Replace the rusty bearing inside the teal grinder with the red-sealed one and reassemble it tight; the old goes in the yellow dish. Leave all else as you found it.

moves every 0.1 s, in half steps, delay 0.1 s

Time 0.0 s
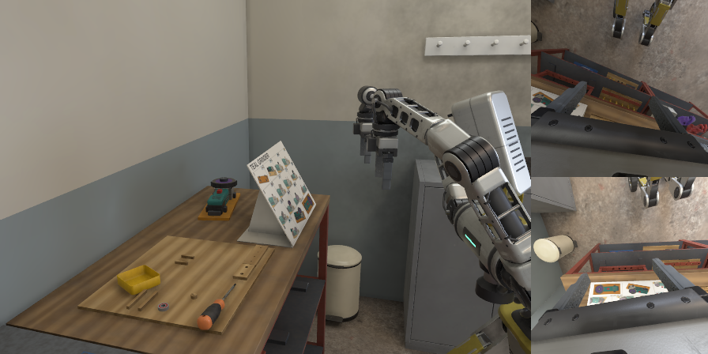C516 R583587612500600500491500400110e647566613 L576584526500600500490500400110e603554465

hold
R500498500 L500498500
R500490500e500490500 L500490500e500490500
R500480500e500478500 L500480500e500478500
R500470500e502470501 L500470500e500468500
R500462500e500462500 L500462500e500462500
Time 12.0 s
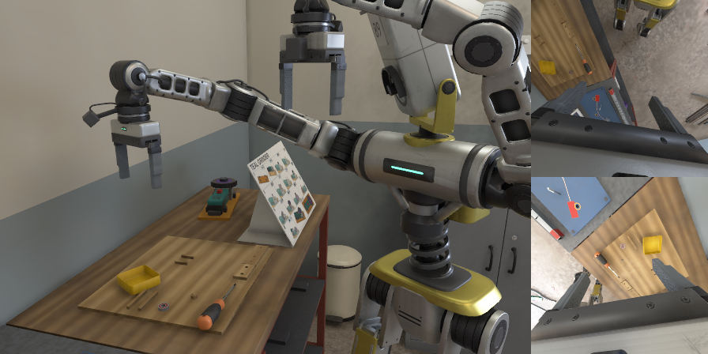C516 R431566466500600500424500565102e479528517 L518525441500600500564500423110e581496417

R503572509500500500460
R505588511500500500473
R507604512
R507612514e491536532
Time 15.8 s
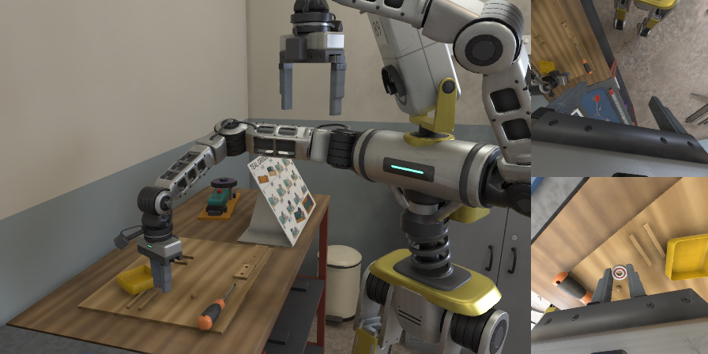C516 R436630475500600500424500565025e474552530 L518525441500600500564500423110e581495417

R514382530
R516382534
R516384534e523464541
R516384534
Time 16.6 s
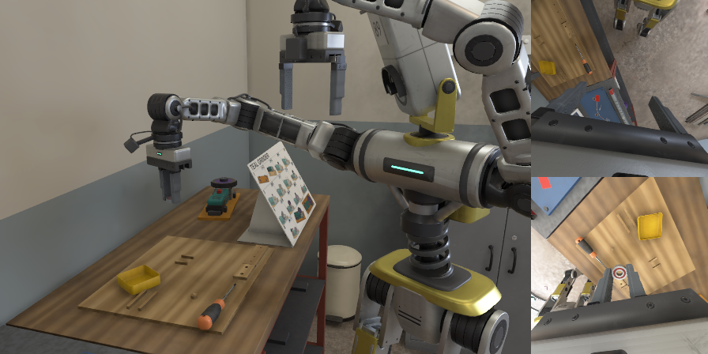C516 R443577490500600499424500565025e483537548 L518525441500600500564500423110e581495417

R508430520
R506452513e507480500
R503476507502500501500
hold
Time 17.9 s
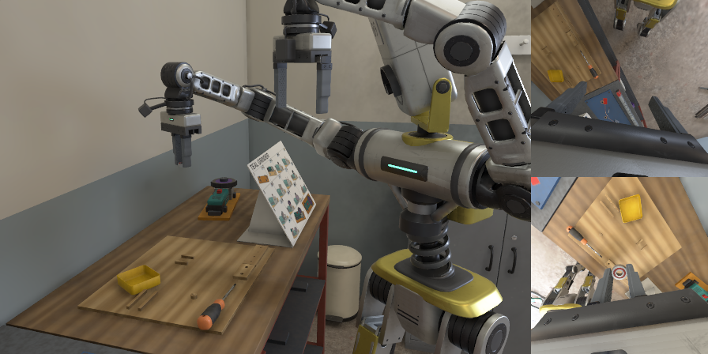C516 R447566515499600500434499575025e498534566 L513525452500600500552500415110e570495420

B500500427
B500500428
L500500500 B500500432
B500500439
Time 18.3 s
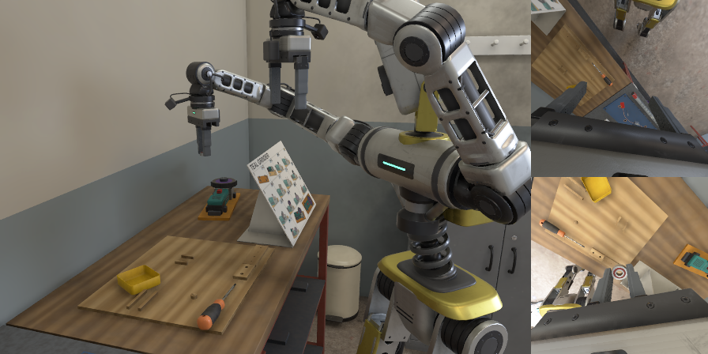C516 R456566543499600500450500586025e513534581 L509525468500600500535500406110e560495425

B500500449
R499500497 B500500461
L499500497 B500500476
B500500490
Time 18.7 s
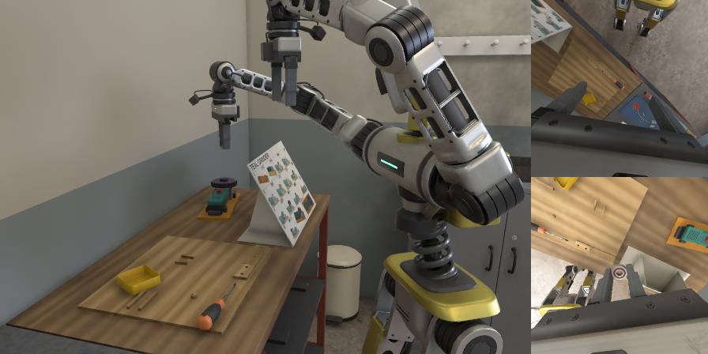C516 R467566563499600500464500593025e529534592 L508525482500600500520500402110e552495431

R498500496
L499500497
hold
hold
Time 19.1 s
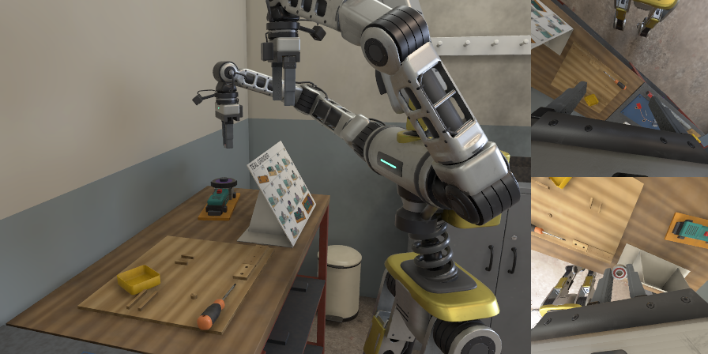C516 R468566565500600501466499594025e531534593 L507525483500600500518500402110e551495431

hold
L492520497500494500460
L484544495500486500460e478512479
L474568492500478500460
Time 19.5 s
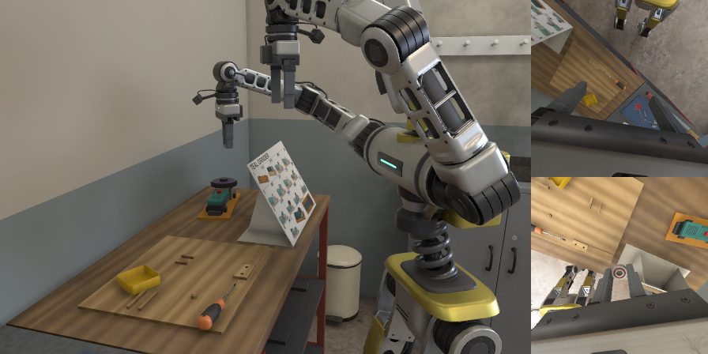C516 R469566565500600500466499594025e531534593 L506530482500600500523500403080e549497429

L465584491500472500475
L462598489500468500500e467526474
L460606488500466500500e462532475
L458608487500466500500e464532481
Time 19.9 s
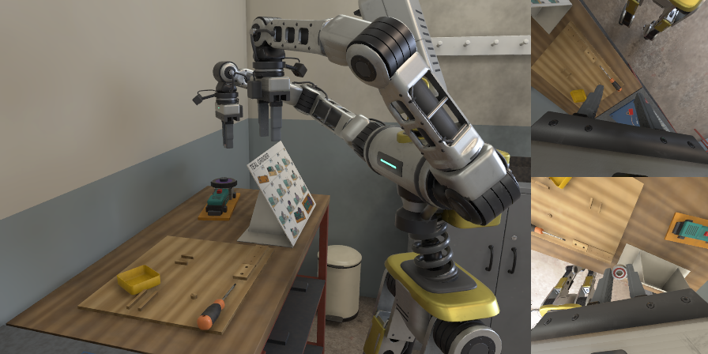C516 R469566565500600500466499594025e531534593 L498550480500600500545500411055e542502423

L457608489502464501500e469530492
L459608490502464501500e471530497
L459608490500466500500e466536501
L458608487500466500500e457550496
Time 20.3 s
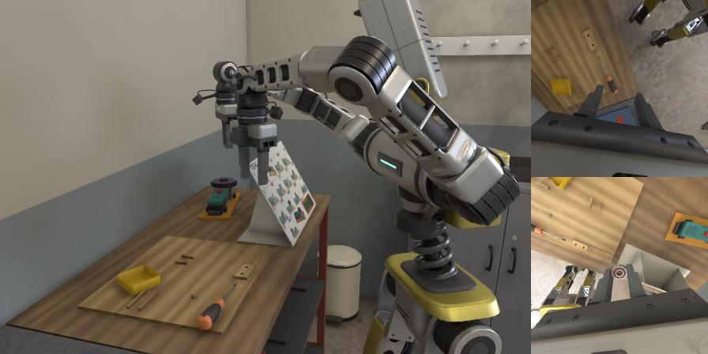C516 R469566565500600500466499594025e531534593 L489574478500600500567500426055e534509422

L458608487499464502500e458556499
L458608487499464502500e462554506
L459606490502466501500e462560506
L459608490502466501500e462570504
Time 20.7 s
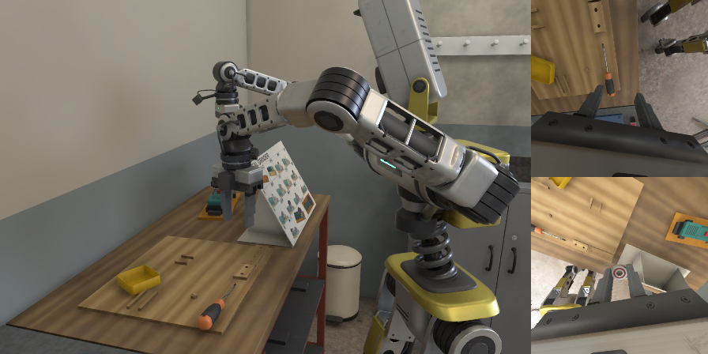C516 R469566565500600500466499594025e531534593 L480597475500600500584500446055e525522423

L458606487499466502500
L462596489499468502500e470574509
L468582494502472501500e478568505
L476560494502480501500e485550505
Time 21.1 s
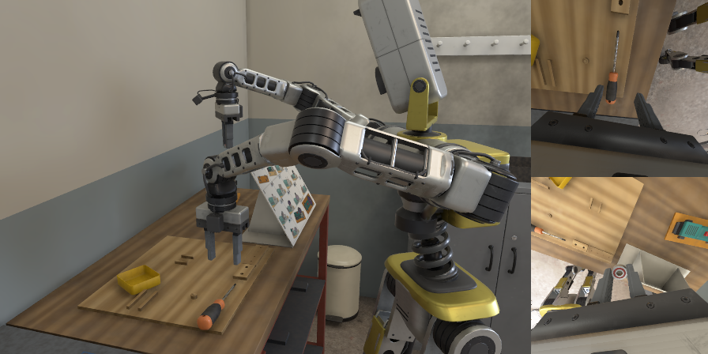C516 R468566565500600500466499594025e531534593 L473616473500600500594500465055e520534424

L483540493499486502500e491536503
L492520497
hold
L499500502
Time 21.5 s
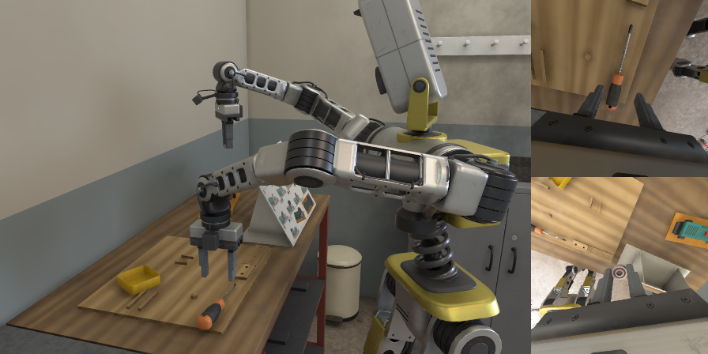C516 R469566565500600500466499594025e531534593 L470624472500600500596500473055e518543425

hold
L500504500
L498524499497500501500e494526501
L496550499494502501500e492546509
L494572501492502502500e493564514
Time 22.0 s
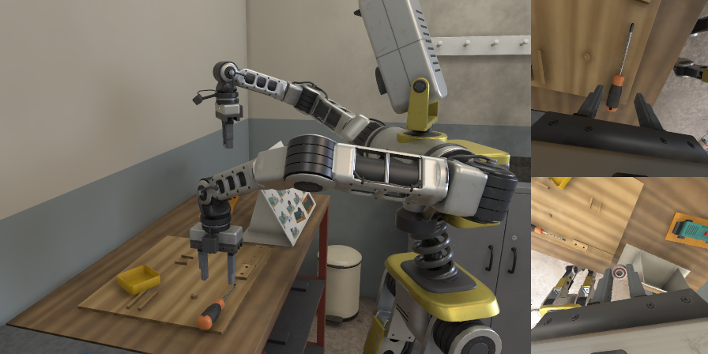C516 R469566565500600500466499594025e531534593 L469630472499600498596500473055e517548426

L494580501493502503500e493570517
Re502502501 L497572501496502502500e498564511
L500552500e498548506
L500528500e501524503
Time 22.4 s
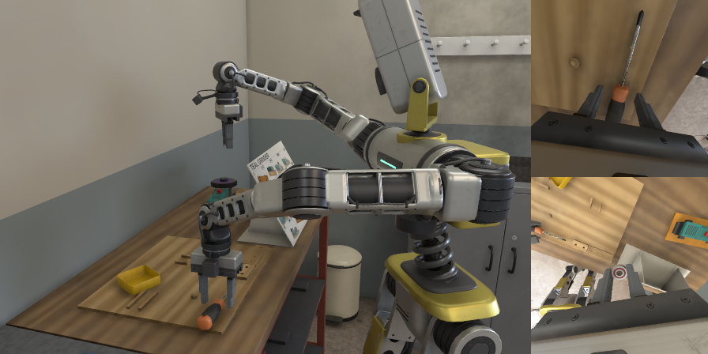C516 R468566565500600500466499594025e531534593 L468643472498600494596500472055e516559428

hold
hold
hold
L500500500500500500460
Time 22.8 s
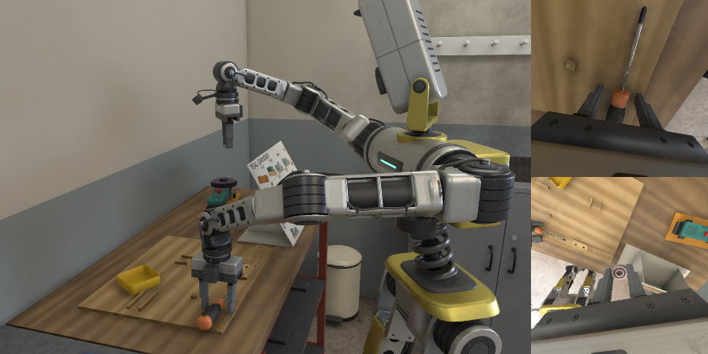C516 R469566565500600500466499594025e531534593 L468645472498600494596500471055e516562429

L500500500500498500460
L500500500500500500460
L500500500500500500500
L500496500
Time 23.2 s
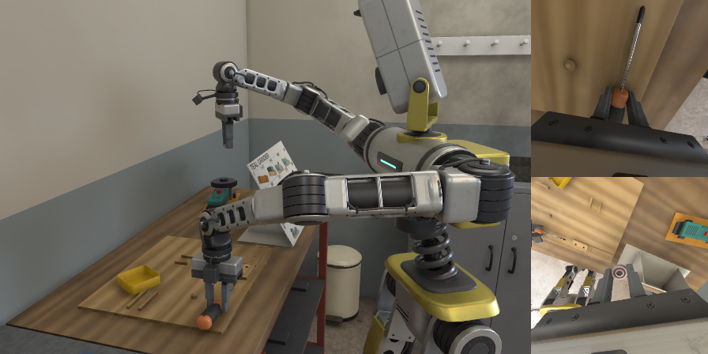C516 R468566565500600500466499594025e531534593 L468646472498600494596500472026e516562429

L500480500
L501458498
L502436497498506499500
L506426494496518502500
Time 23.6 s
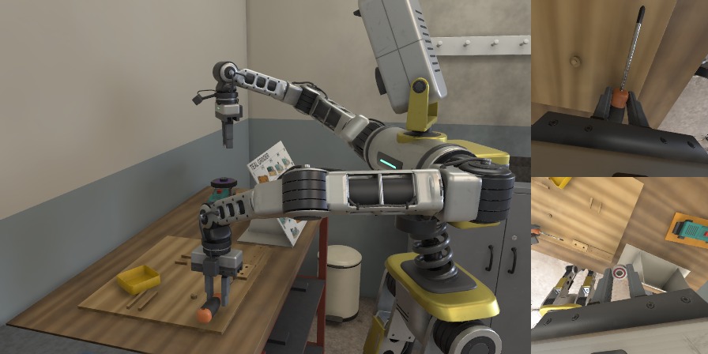C516 R468566565500600500466499594025e531534593 L469637472498600494596500470026e516557426

L515434484488552507500e505438470
L523450472480584513500e510432463
L525460466474598521500e515428459
L524460468476600530500e522424452
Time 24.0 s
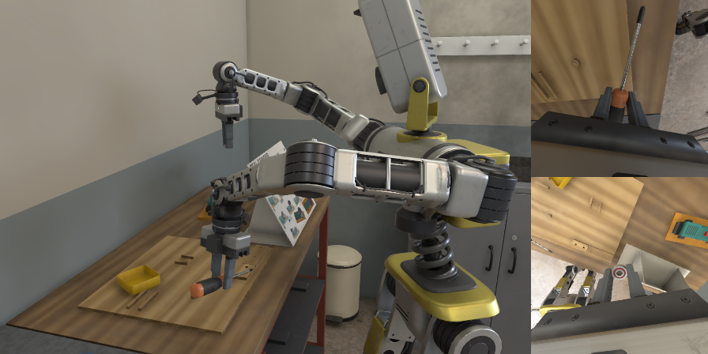C516 R468566565500600500466499594025e531534593 L473626467482597486566502425026e518543419

L523456469478596541500
L525456473483592548500
L525458480491582549500
L524460485500574548500e537488404
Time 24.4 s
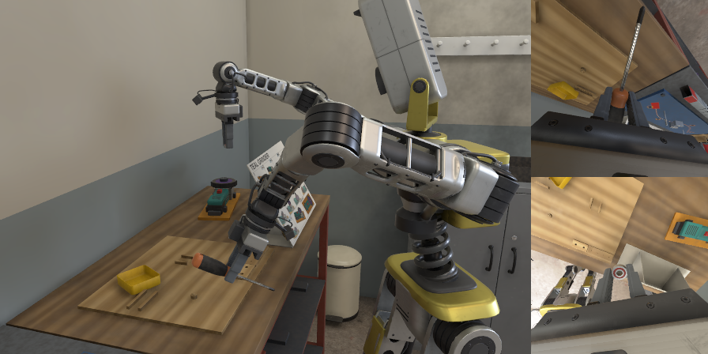C516 R469566565500600500466500594025e531534593 L478616461444583500503502400026e525528405

L525462488506568549500e537538374
L525460490514564552500e551566361
L525456490519560551500
L524458492522550546500
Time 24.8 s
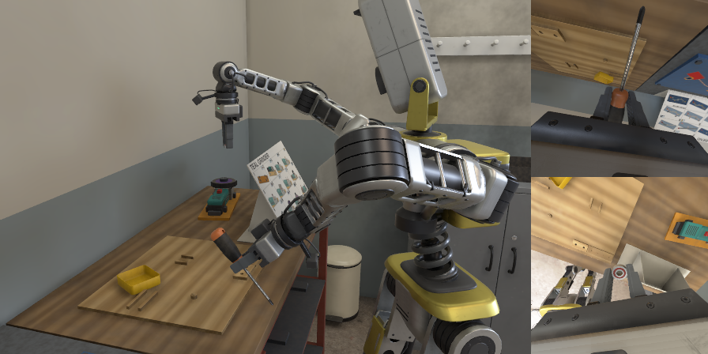C516 R468566565500600500466499594025e531534593 L483607459426556538455502411026e537539378

L524462492524538540500
L522464493526532536500
L523464491527532535500
L519474489522524529500
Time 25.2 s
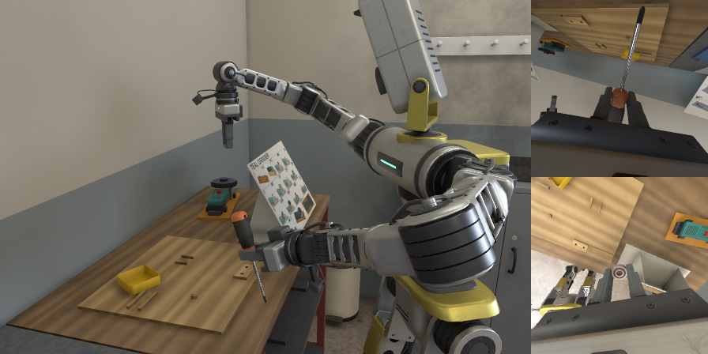C516 R468566565500600500466500594025e531534593 L488600457428529563435502424026e550553363

L514482490517514521500
L509484494515510517500e544558488
L509484494515510514500e540552493
L512482493515508514500e538548496
